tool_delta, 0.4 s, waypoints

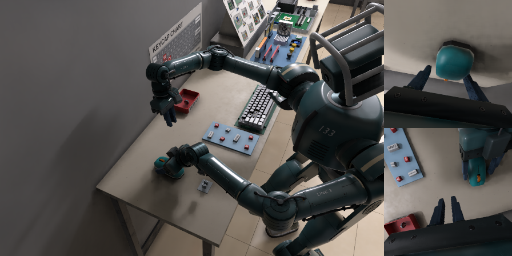R -101 785 829, 15 98 -10, -56 0 -83, 16. L -124 888 710, -57 72 40, -57 1 -82, 76. Base. Camera 916, -2 70 71, 100 3 0

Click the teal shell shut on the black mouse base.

R500500500 L495500491 B500500500
